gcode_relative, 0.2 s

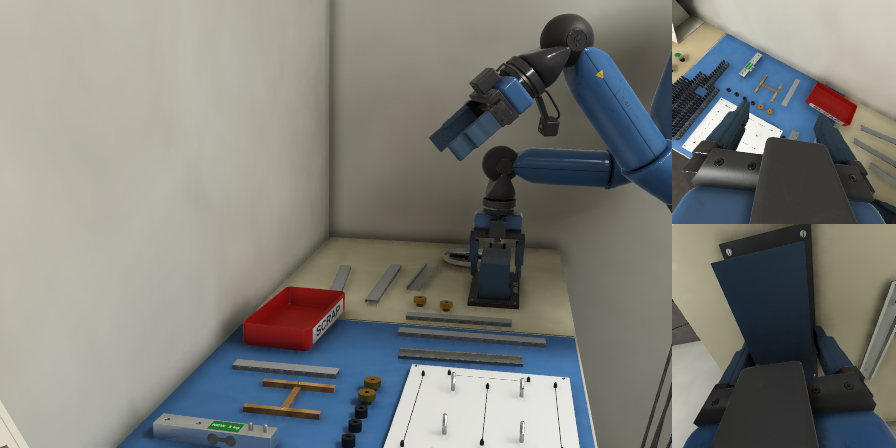R 463 -84 44, 0 0 -100, 100 10 0, 80. L 479 409 362, 68 33 -66, 43 -90 0, 94. Base. Camera 268 1574 497, 31 -93 -21, -95 -31 0

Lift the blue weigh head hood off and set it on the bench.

T1 G91 G1 X0.6 Y0.3 Z-3.5
